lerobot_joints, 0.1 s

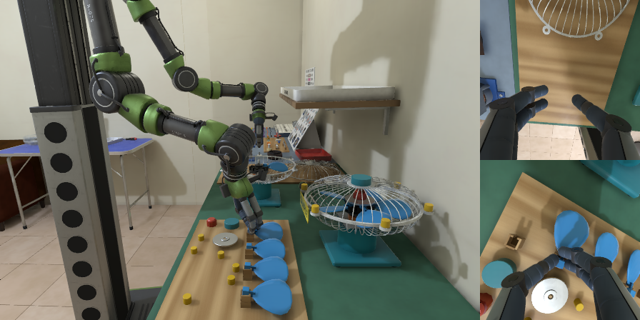R joints 28 -2 77 27 -91 32, 429 -342 48, 28 -10 -96, 35 -92 20, 2, tips 0 -10 144, 12 6 146, -12 12 147. L joints 13 20 65 37 -101 69, 557 266 143, 0 0 -100, -18 -98 0, 36, tips 0 27 146, 12 -26 146, -12 -26 147. Torso joints 831. Base. Camera 335 -1019 407, 10 96 -25, 99 -11 -3
{"right_j1.pos": 27.9, "right_j2.pos": -1.5, "right_j3.pos": 77.2, "right_j4.pos": 26.6, "right_j5.pos": -91.5, "right_j6.pos": 32.4, "right_grip.pos": 2, "right_thumb_x.pos": 0.0, "right_thumb_y.pos": -10.2, "right_thumb_z.pos": 144.1, "right_index_x.pos": 11.5, "right_index_y.pos": 6.3, "right_index_z.pos": 145.8, "right_middle_x.pos": -11.5, "right_middle_y.pos": 12.4, "right_middle_z.pos": 146.6, "left_j1.pos": 13.3, "left_j2.pos": 20.0, "left_j3.pos": 65.1, "left_j4.pos": 37.1, "left_j5.pos": -101.1, "left_j6.pos": 68.7, "left_grip.pos": 28, "left_thumb_x.pos": 0.0, "left_thumb_y.pos": 26.9, "left_thumb_z.pos": 145.8, "left_index_x.pos": 11.5, "left_index_y.pos": -26.1, "left_index_z.pos": 146.3, "left_middle_x.pos": -11.5, "left_middle_y.pos": -25.5, "left_middle_z.pos": 146.7, "t1.pos": 831.2, "forward.pos": 0.0, "left.pos": 0.0, "turn_left.pos": 0.0}

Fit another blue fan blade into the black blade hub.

{"right_j1.pos": 28.2, "right_j2.pos": -2.7, "right_j3.pos": 78.8, "right_j4.pos": 26.9, "right_j5.pos": -90.7, "right_j6.pos": 31.6, "right_grip.pos": 0, "right_thumb_x.pos": 0.0, "right_thumb_y.pos": -6.1, "right_thumb_z.pos": 142.6, "right_index_x.pos": 11.5, "right_index_y.pos": 2.3, "right_index_z.pos": 144.2, "right_middle_x.pos": -11.5, "right_middle_y.pos": 4.4, "right_middle_z.pos": 143.6, "left_j1.pos": 13.3, "left_j2.pos": 19.9, "left_j3.pos": 65.2, "left_j4.pos": 37.1, "left_j5.pos": -101.1, "left_j6.pos": 68.7, "left_grip.pos": 28, "left_thumb_x.pos": 0.0, "left_thumb_y.pos": 27.4, "left_thumb_z.pos": 145.7, "left_index_x.pos": 11.5, "left_index_y.pos": -25.4, "left_index_z.pos": 146.4, "left_middle_x.pos": -11.5, "left_middle_y.pos": -25.0, "left_middle_z.pos": 146.5, "t1.pos": 831.1, "forward.pos": 0.0, "left.pos": 0.0, "turn_left.pos": 0.0}
